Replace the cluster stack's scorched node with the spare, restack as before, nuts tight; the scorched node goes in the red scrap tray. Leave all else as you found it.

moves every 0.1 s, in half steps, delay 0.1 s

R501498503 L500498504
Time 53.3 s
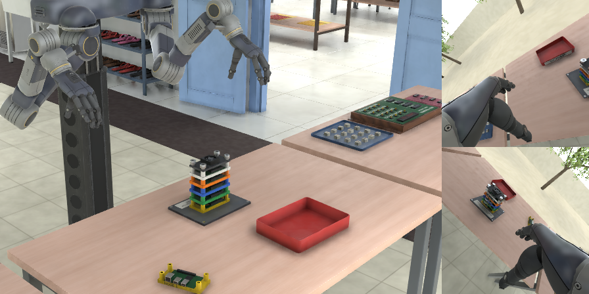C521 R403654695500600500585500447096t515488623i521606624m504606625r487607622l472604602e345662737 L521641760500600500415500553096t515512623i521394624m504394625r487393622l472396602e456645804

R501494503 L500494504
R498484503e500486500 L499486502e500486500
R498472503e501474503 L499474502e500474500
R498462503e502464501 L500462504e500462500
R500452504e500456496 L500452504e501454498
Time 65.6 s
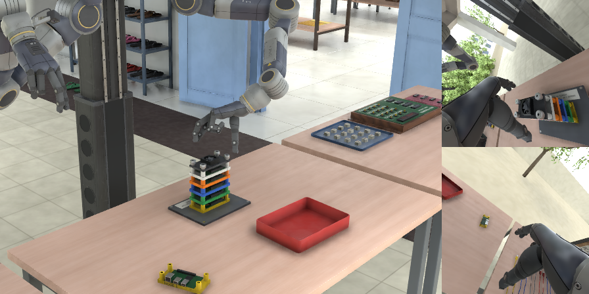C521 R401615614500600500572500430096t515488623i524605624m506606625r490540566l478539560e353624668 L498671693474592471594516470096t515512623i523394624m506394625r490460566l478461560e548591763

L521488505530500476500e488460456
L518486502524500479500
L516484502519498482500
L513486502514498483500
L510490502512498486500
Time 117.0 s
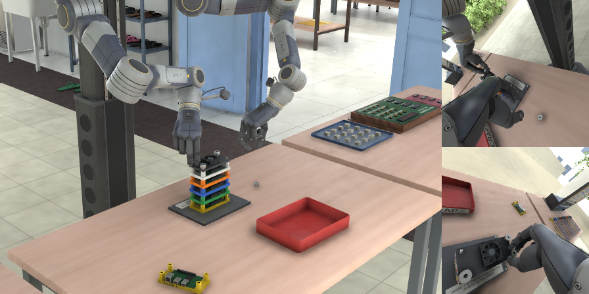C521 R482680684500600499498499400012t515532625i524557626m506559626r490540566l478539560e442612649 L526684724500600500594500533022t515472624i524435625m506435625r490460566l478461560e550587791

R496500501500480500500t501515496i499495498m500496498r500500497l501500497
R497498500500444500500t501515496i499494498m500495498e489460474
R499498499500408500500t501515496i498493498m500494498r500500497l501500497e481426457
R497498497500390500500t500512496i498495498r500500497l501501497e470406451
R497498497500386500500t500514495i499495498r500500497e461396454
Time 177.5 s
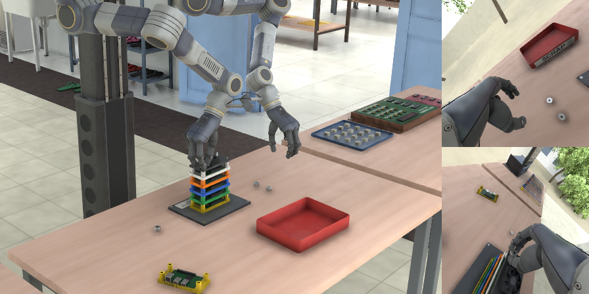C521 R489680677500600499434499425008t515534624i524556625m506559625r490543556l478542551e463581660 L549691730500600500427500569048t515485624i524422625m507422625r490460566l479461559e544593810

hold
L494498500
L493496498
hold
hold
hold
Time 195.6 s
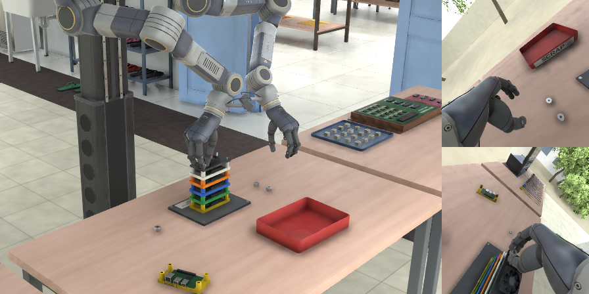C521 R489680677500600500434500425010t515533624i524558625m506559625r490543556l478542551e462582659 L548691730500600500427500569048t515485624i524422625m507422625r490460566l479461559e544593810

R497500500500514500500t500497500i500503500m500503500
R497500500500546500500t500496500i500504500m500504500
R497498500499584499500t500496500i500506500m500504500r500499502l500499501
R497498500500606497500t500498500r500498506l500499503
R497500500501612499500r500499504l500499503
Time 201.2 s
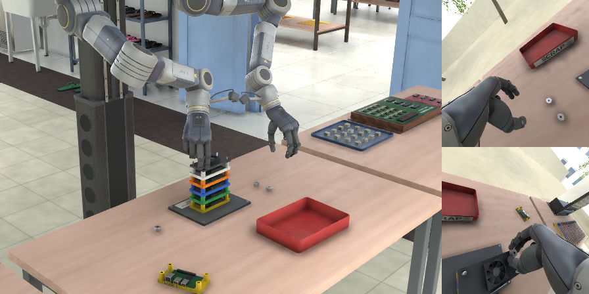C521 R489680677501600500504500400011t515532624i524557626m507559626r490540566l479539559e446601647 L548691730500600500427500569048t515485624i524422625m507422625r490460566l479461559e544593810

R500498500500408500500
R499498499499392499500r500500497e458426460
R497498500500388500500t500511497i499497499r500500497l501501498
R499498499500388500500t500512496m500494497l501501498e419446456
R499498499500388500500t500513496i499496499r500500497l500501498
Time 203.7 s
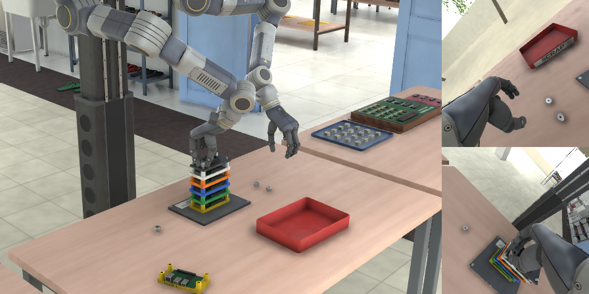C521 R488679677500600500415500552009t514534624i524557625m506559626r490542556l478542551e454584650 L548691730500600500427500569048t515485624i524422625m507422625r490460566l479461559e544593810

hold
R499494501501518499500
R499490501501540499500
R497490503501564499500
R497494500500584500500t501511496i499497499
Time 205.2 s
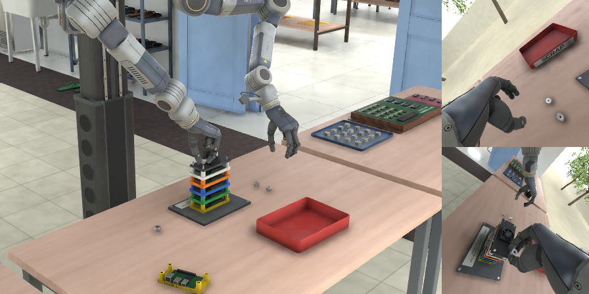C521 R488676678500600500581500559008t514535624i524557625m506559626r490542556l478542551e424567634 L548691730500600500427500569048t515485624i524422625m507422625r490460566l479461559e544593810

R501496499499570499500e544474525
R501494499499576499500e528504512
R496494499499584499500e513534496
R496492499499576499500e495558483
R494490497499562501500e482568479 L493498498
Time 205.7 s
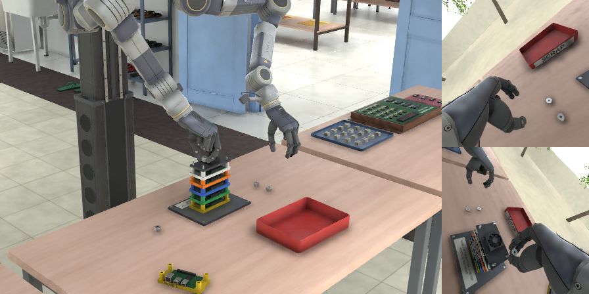C521 R489675678501600500598499482008t514535624i524557625m506559626r490542556l478542551e434564639 L548691730500600500427500569048t515485624i524422625m507422625r490460566l479461559e544593810

R492482489499540501500e475544483 L482488490
R486480480500524500500e463518483 L468480478
R478486463500524500500e455510482 L448468464
R467500449500530500500e455512485 L430458451
R460524439499540499500e449540482 L422452445
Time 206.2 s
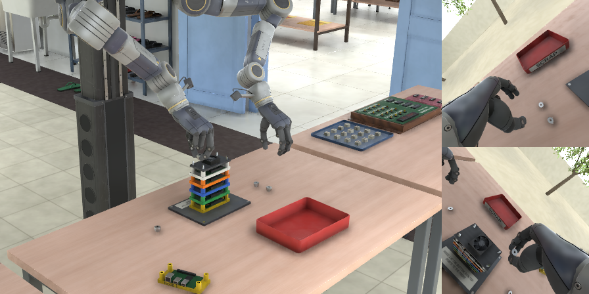C521 R486671673500600500588500452008t514535624i524557625m506559626r490542556l478542551e425574634 L542687725500600500427500569048t515485624i524422625m507422625r490460566l479461559e545594806

R458550434499546499500e446572485 L420452444
R463570439500548500500 L419454442
R467580446500550500500 L419456442e507528410
R468584450500550500500e463598511 L417464441e500530397
R468584450500548500500 L415474441e490536390
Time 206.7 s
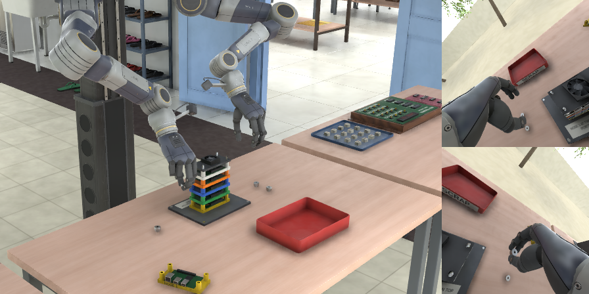C521 R475688655500600500556500417008t514535624i524557625m506559626r490542556l478542551e414592631 L518673708500600500427500569048t515485624i524422625m507422625r490460566l479461559e549600786

R468584453500548500500t500512496i499494497m500491496 L415486441e479540389
R471582456499546501500 L416494442e469538393
R479574467497542500500 L427502451e464532412
R488564481499534499500 L444510462e467526434
R494548494500524500500 L464526477
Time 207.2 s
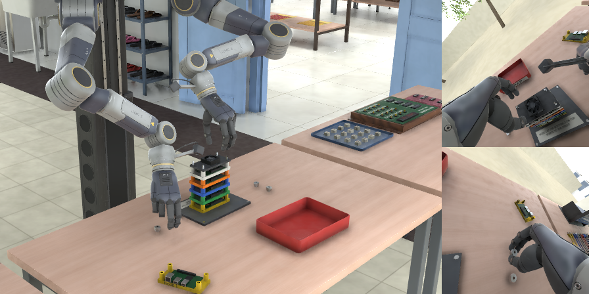C521 R468711643500600500516500401008t514534624i524556624m506559626r490542556l478542551e409613637 L497671692500600500427500568048t515485624i524422625m507422625r490460566l479461559e542610758

R499532501500516500500 L480540488
R500514503500508500500 L490540496
R500502503 L497530500
L501516501
hold
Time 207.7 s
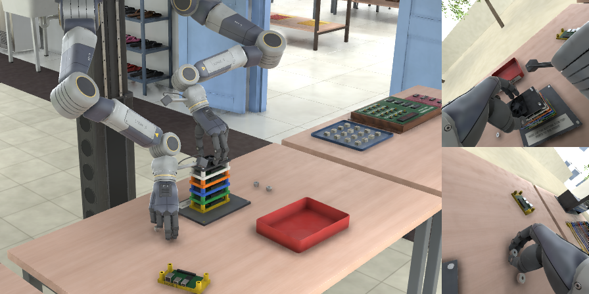C521 R468717643500600500506500400008t514534624i524556624m506559626r490542556l478542551e410620641 L493680690500600500427500569048t515485624i524422625m507422625r490460566l479461559e537616752

Rt502513496i498496499m500493497 L500500503
hold
hold
hold
L500500503
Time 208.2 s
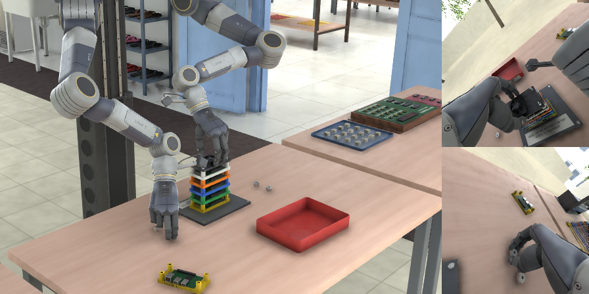C521 R468717643500600500506500400009t515534624i523557625m507559626r490542556l478542551e410620640 L493681690500600500427500569048t515485624i524422625m507422625r490460566l479461559e537616752

L503500503
hold
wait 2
Rt500506498i500497499m500496498 Lt500495500i500505500m500505500
Rt499500500i500499500m500499500
Rt500499500i500502500m500502500 Lt500495500i500505500m500505500
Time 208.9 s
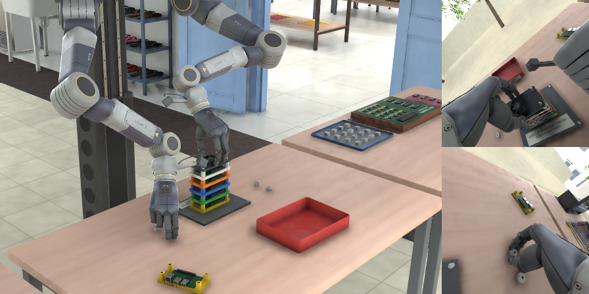C521 R468717643500600500506500400010t515533624i524557625m507559626r490542556l478542551e410620640 L494681690500600500427500569043t515482625i524425625m507424625r490460566l479461559e537616753

Rt500498500i500503500m500503500 Lt500501500i500505500m500499500
Rt500497500i500504500m500504500 Lt500501500i500505500
Rt500492500i500509500m500509500r500499502l500499501 Lt500496499i500502499m500502499
Rt501482499i500517500m500518499r500497503l501498505 Lt500491499i499504499m499505499r500499498l500499499
Rt501472498i500522500m499528498r500499506l500499503 Lr500500497l500499498
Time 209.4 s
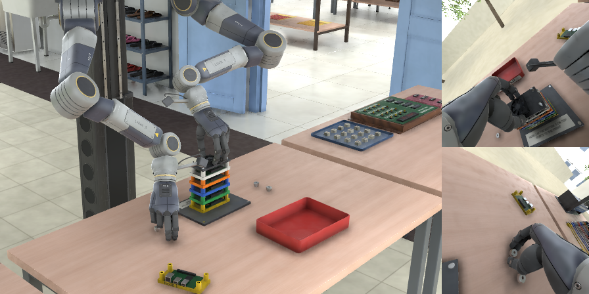C521 R468717643500600500506500400024t514527624i524565625m507567625r490542557l478542552e410620640 L494681690500600500427500569039t515481624i524429625m507426625r490460566l479461559e537616753

Rt501479499i500517500m499521499r500499504l500498505 Lt501492499i499505500m500503500
Rt500492500i500510500m500507500 Lt501491498i499507499m500504499r500500497l501500498
Rt500502501i500503500m500498501r500500502l501499503 Lt501489498m500505499l501500498
Rm500496501r500500502 L500496503t501488498i499508498m500505499r500499498l500499498
Rr500500502l501500502 L500480503t501487498i499509498m500506499r500499498l500499498e506486497
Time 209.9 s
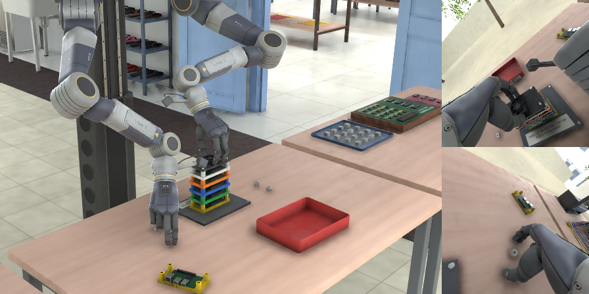C521 R468717643500600500506500400065t515507624i524586625m506587625r490540563l478539558e410620641 L493681690500600500427500569036t515479624i523429626m506428625r490460562l479460556e537616753

Rr500500502 L500460503t501485497e510478496
R500498503r500500502l500500501 L503448503t501484497i499509498m500506498r499499498l500500498e513476499
R500494503 L513446504t501483497i499510498m500507498r499499498e515476507
R499478501500496500500 L532458508t502482496e522474526
R500458503500490500500 L552478511t502481496i499511498m500508498r500499498l500499499e529472544
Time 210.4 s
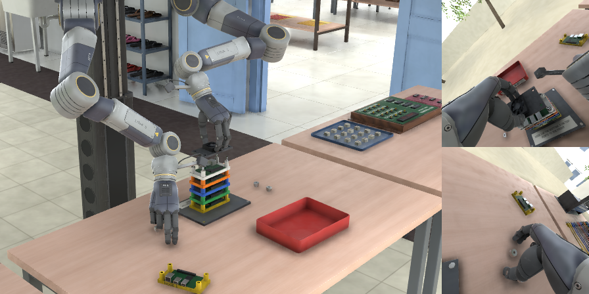C521 R468716643500600500506500400063t515508624i524586625m506586625r490540566l479539560e410620640 L495671690500600500427500569035t515479624i523429625m506429625r490458559l478459553e539611753

R507436516500482500500 L576490512t502479495i499511497m499508497e534470567
R514420528500478500500 L595496517e533468582
R522412540499476499500 L602502518e527466585
R526412550500474500500 L602510518e519470579
R528414554499472501500 L602518518t502478494i499512497m500509497r500499498l500500499e512478572
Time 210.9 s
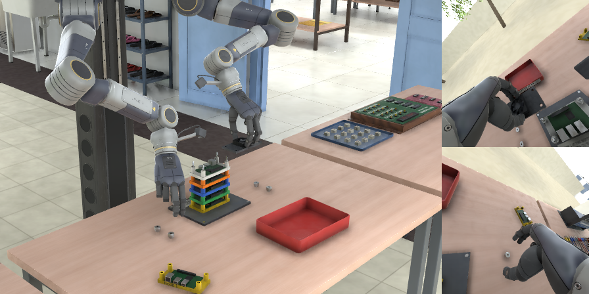C521 R471698648501600500523500403063t515508624i524586625m506586625r490540566l479539560e409609635 L516668693500600500427500569035t515479624i524430625m506429625r490457557l478458552e547603771

R530416554500474500500 L600528517e506484564
R532420558500474500500 L595538514e501494550
R534428564500472500500 L590546513e498500535
R540446576500470500500 L587550515e497504525
R546462584500470500500 L587552515e497506517
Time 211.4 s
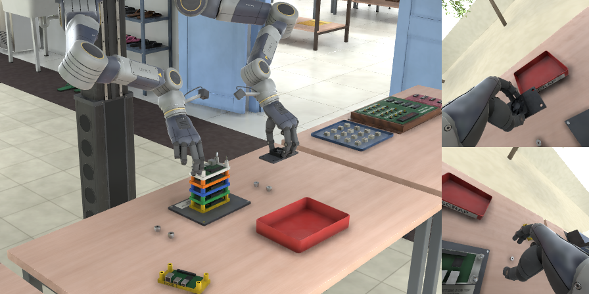C521 R481675666500600500550499413063t515508624i524586625m506586625r490540566l479539560e418598633 L546679698500600500427500569035t515479624i524430625m506429625r490457556l478458551e549599786

R547480588500472500500 L589552514e497508508
R547494588500474500500 L587552515e497512500
R541504577500478500500 L586550514e499510490
R532512561501482499500 L583552514e500508477
R521530541501488499500 L571560509e496520470
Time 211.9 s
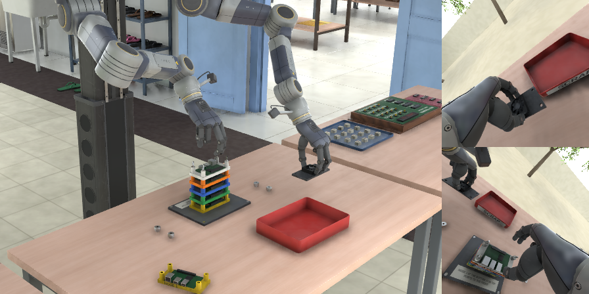C521 R493671687500600499568500427063t515508624i524586625m506586625r490540566l479539560e437600641 L569692701500600500427500569035t515479624i524430625m506429625r490457556l478458551e548601788

R511548523501494499500 L552568508
R503560511 L528570503
R499562504 L510566502
R497550500e501522510 L501550501
R496534499 L499532501
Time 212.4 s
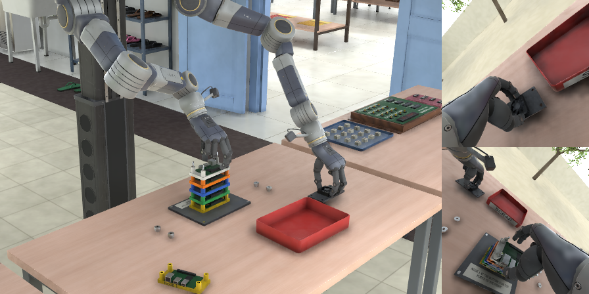C521 R496686693500600500572500431063t515508624i524586625m506586625r490540566l479539560e442608646 L582712703500600500427500569035t515479624i524430625m506429625r490457556l478458551e545610780

R497516500 L497514500
hold
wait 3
L494498500
L493498498
hold
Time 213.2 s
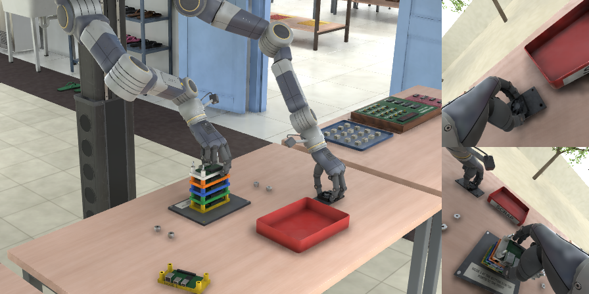C521 R496689693500600500572500431063t515508624i524586625m506586625r490540566l479539560e442610647 L582715703500600500427500569035t515479624i524430625m506429625r490457556l478458551e544614779

hold
hold
R497500500500498500500t500505500i500495500m500495500 Lt501489498i499506499m500505499
Lt500499500i500501500m500501500
R497498500t500505500i500495500m500495500 Lt500501500i500498500m500498500
Rt500504500i500495500m500495500 Lt500502500i500497500m500497500
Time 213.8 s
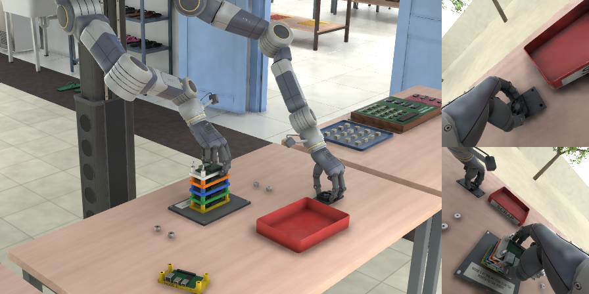C521 R496689693500600500573500431058t515510624i524583625m506583625r490540566l479539560e442610647 L581715703500600500427500569035t515480624i524430625m506429625r490457556l478458551e544614779

Rt500499500i500495500m501500500 Lt500503500i500496500m500496500
Rt500509499i500497500m500497499r500500499l500500499 Lt500507500i500491500m500493500r500501502l500500501
Rt501520497i499493499m500492498r500500497l501500497 Lt500510500i500486500m500489500r500504504l500500503
Rt502528495i499489498m500488497 Li500490500r500501505l501502505
Ri499488498r500500497l501501497 Li500496500r500501503l501501503
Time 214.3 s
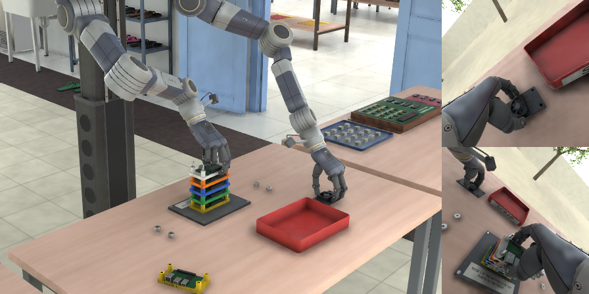C521 R496689693500600500573500431052t515512624i524579625m506580625r490540565l478539559e442610647 L581715703500600500427500569050t515486624i524421625m506422625r490458557l478458552e544614779

Rt501527495i499486498m499486497r500500497 Lr500499504l501502503
Rm499486497r500500497l500500498 L497494500l501502503
R497496500r500500497l500500498 L497490500r500500503
R497480500 L497476503r500500502l500500502
R497458500r500501497l500501498 L494460503e514468509
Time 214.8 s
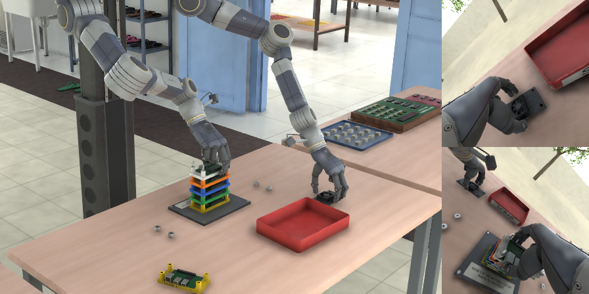C521 R496689693500600500573500431050t515514624i524579625m506579625r490540560l479540554e442609647 L581714703500600500427500569063t515492624i524414625m506415625r490459564l479462558e544613779

R497440500 L484444498r500501501
R497430500e502464487 L470440495r500501501
R493432496t502527495r500501499l500501498e499462487 L446442491
R486442488e490464484 L427448488
R472464474 L415448485
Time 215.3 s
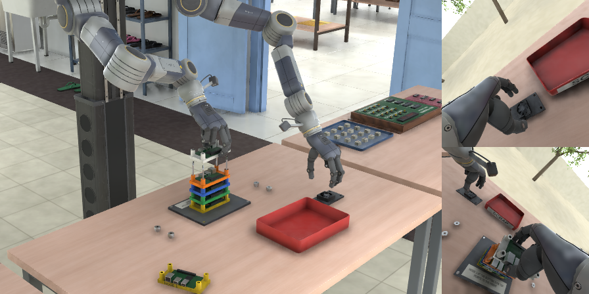C521 R496675693501600500573500431050t515514624i524579625m506579625r490541557l478541552e441602644 L577702702500600500427500568063t515492624i524414625m506415625r490460566l479461559e547606785

R457480458r499502499 L411448486
R441492440e424474459 L410446485e503492500
R430498428e406464458 L408448483e504490487
R423502424e393460462 L408448483e503494483
R423508424e389460472 L410448485e503496475
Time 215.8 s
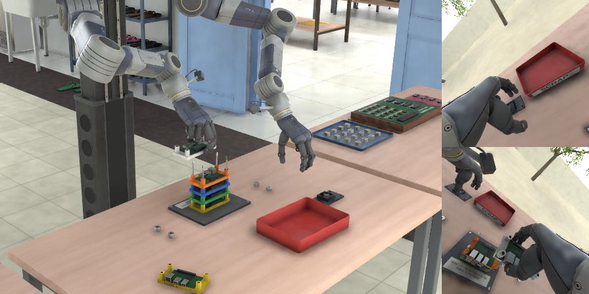C521 R486668682501600500573500431050t515514624i524579625m506579625r490543556l478542551e425594634 L554688698501600500427501568063t515492624i524414625m506415625r490460566l479461559e547604787

R429522427e393468484 L411448486e503496466
R433536431499502501500e402478494 L411448486e502498459
R439552437e415494502 L408452486e499504450
R443566441e412520510 L404460485e497508439
R446572447e398548524 L403470483e491516431
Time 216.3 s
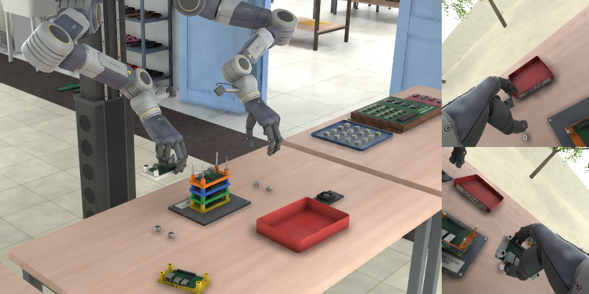C521 R465677660500600500572500431050t515514624i524579625m506579625r490543556l478542551e396587630 L527673693500600500427501568063t515492624i524414625m506415625r490460566l479461559e548604778

R447574448500500500500e392564538 L400480483e481522423
R447574448e403558544 L400490483e474526419
R447574448e420552547 L404496485e467526420
R451572450e443540542 L420506489e467526432
R455570454e457540539 L436516492e468524450
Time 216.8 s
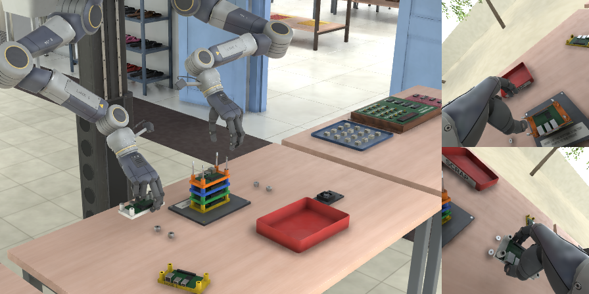C521 R450698645500600500572500431050t515514624i524579625m506579625r490543556l478542551e370602640 L500668688500600500427500569063t515492624i524414625m506415625r490460566l479461559e541610757

R468566467e468548539 L459536495e475524471
R480560480e485548531 L477554500e480526488
R490546493e500536520 L490568501e486528500
R497530500 L497574503e487528507
R500514503 L500572503e489526508
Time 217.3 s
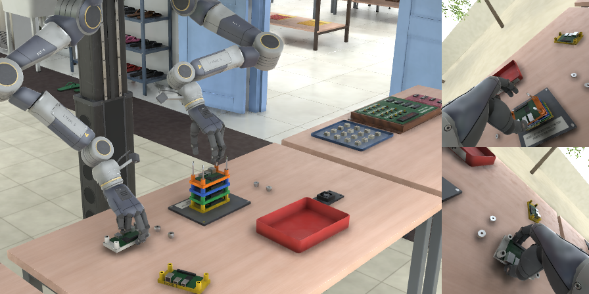C521 R443715636500600500573500431050t515514624i524579625m506579625r490543556l478542551e363613649 L490679686500600500427500568063t515492624i524414625m506415625r490460566l479461559e534617749

L501566504e489522505
L500550503
L500532500
R500502503 L500514503
L501502501
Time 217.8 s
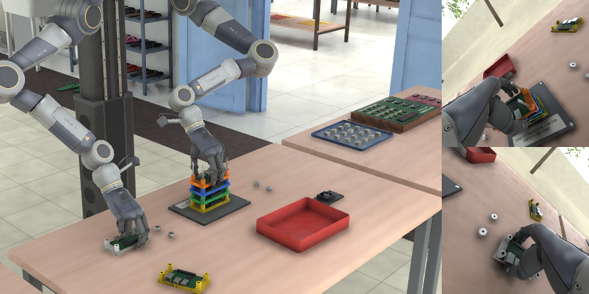C521 R443717636500600500572500431050t515514624i524579625m506579625r490543556l478542551e364615650 L490695687500600500427500569063t515492624i524414625m506415625r490460566l479461559e531623750

hold
hold
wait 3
L503500503
hold
hold
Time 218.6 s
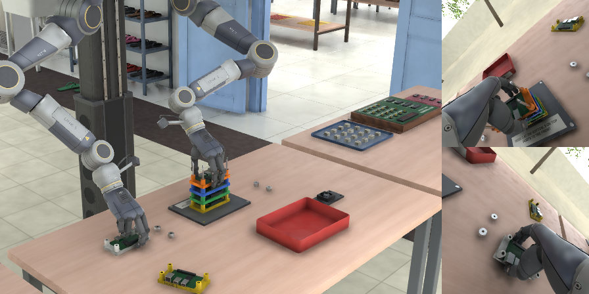C521 R443717636500600500572500431050t515514624i524579625m506579625r490543556l478542551e364615650 L490696687500600500427500569063t515492624i524414625m506415625r490460566l479461559e531623751

Rt503528494m500487497 L500498503
hold
R500498503
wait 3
Rt501517498i499492499m500492499 Lt500495500i500505500m500505500
Rt500503500i500499500m500499500
Rt500499500i500501500m500501500 Lt500495500i500505500m500505500
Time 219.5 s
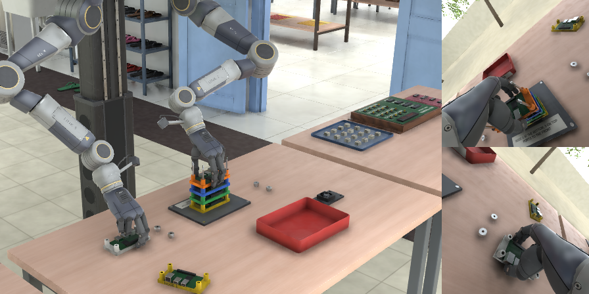C521 R443717636500600500572500431051t516513625i524579625m506579625r490543556l478542551e363615650 L490695687500600500427500569057t515490624i524417625m506418625r490460566l479461559e531623751

Rt500498500i500502500m500503500 Lt500496500i500505500m500505500
Rt500497500i500504500m500504500 Lt500501500i500505500m500499500
Rt500495500i500506500m500506500r500499501l500499501 Lt501491500i499503500m500503500r500500499
Rt500497500i500504500m500506500r500499502 Lt502480497i499507499m500508498r500500497l501499498
Rr500498506l501498505 Lt502472495i499511498m500512497
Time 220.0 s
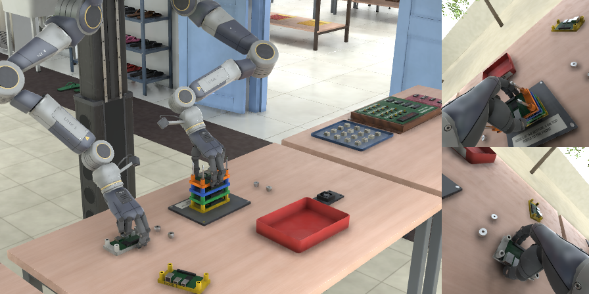C521 R443717636500600500572500431060t516509625i524584625m506584625r490543556l478541551e363615650 L490695687500600500427500569053t515489625i524421626m506420625r490460566l479461559e531623751

Rr500499504l501499504 Lt502474495i499513498r500500497l501500497
Rt500501500m500499500 Lt502474495i499515498m499514497r500500497l500500498
R500502503500498500500m500499500r500498503l500500502 Lr500500497l500500498
Rr500498503 L500496503r500500497l500500498
R500502503r500499503l500500502 L500480503
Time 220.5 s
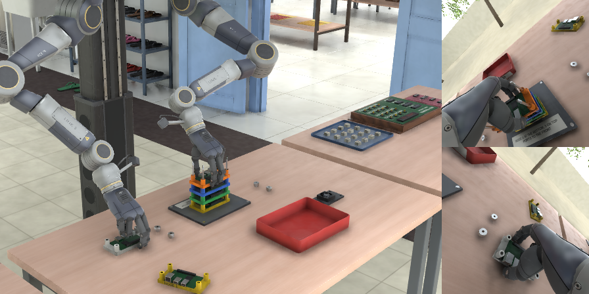C521 R443717636500600500573500431064t516508625i524586625m506587625r490540563l478540556e363615650 L490695687500600500427500569050t515486624i524421625m506421625r490460560l479460555e531623751

Rt499500500 L500460503t502473494r500499497l500499498
R500500503r500501501l501500502 L501442501
R500494503t499501500r500501501 L500430503e517472495
R500476503r500501501 L500424503r499499499l500499498e516468490
R500456503m500499500l500500501 L500426503e513472493
